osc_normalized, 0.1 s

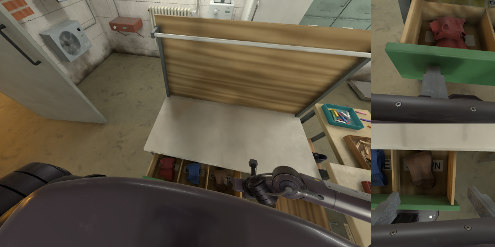R 262 -215 876, 24 2 -97, 9 -100 0, 110. L 184 218 735, 78 0 -63, 0 -100 -1, 0. Base. Head 12 56. Camera 118 14 1526, 55 11 -83, 20 -98 0

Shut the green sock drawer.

[0.000, 0.000, 0.000, 0.000, 0.000, 0.000, -1.00, 0.047, -0.001, 0.000, 0.000, 0.000, 0.000, 1.00, 0.000, 0.000, 0.000, 0.000, 0.000]
